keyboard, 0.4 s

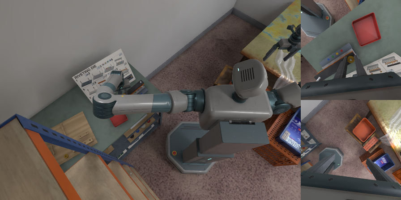R 835 940 734, 0 100 0, 100 0 -3, 128. L -233 1129 565, 0 100 -1, -95 0 -31, 27. Base. Camera 1253, -3 91 42, 100 3 0

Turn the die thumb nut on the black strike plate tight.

L> a1 w1 q33 z14
